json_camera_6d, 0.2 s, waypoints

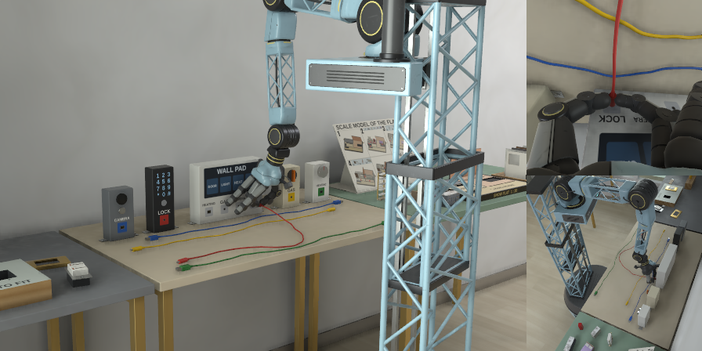R -17 104 2539, -31 85 43, -72 9 -69, 5, tips 0 -18 157, 30 126 156, 0 11 160, -30 116 164. Base. Camera 638, 1 -98 -20
{"arm": {"position": [-0.017, 0.104, 2.539], "rotation": [0.622, 0.521, -0.585, -0.721, 0.089, -0.688], "gripper": 0.005, "thumb": [0.000, -0.018, 0.157], "index": [0.030, 0.126, 0.156], "middle": [0.000, 0.011, 0.160], "ring": [-0.030, 0.116, 0.164]}, "base": [0.000, 0.000, 0.000]}

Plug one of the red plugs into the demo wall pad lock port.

{"arm": {"position": [-0.017, 0.104, 2.539], "rotation": [0.621, 0.521, -0.586, -0.722, 0.089, -0.686], "gripper": 0.007, "thumb": [0.000, -0.018, 0.157], "index": [0.030, 0.126, 0.155], "middle": [0.000, 0.012, 0.160], "ring": [-0.030, 0.117, 0.164]}, "base": [0.000, 0.000, 0.000]}
